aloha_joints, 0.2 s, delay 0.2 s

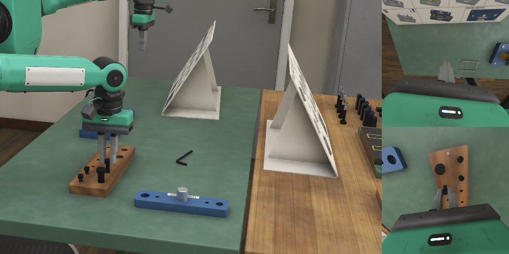R joints 72 86 -79 117 -95 84 -49, 444 -478 59, 0 0 -100, -98 18 0, 14. L joints 99 59 -89 121 98 -95 46, 481 262 182, 0 0 -100, -30 -96 0, 0. Torso joints 620. Base. Camera 589 -1694 582, 4 94 -34, 100 -2 5
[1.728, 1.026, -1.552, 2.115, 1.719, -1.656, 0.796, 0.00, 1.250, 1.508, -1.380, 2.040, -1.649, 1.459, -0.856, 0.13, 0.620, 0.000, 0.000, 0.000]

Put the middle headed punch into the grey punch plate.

[1.728, 1.027, -1.552, 2.115, 1.719, -1.656, 0.796, 0.00, 1.295, 1.509, -1.324, 2.064, -1.600, 1.550, -0.838, 0.00, 0.620, 0.000, 0.000, 0.000]
